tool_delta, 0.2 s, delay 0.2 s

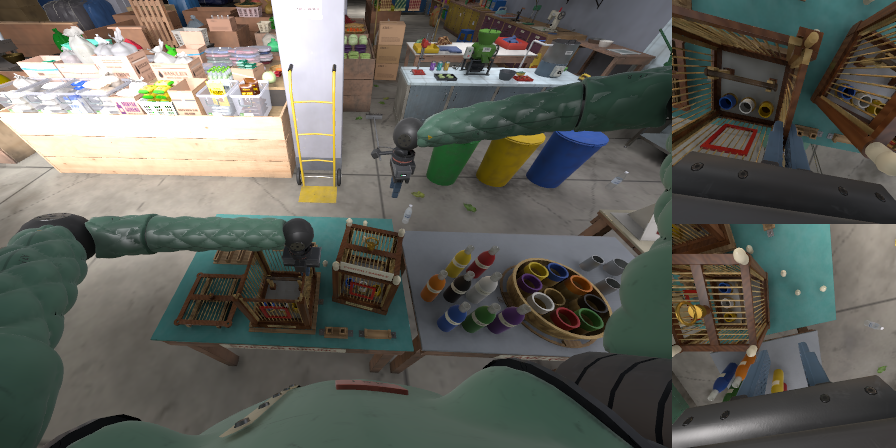R 208 528 617, 0 100 0, 4 0 100, 40. L -105 685 375, -1 100 0, 100 1 -4, 5. Base. Head -7 49. Camera 1678, 0 76 65, 100 0 0

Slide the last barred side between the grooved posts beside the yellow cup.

R500499500 L500500515500500500495 B500500500 E501500
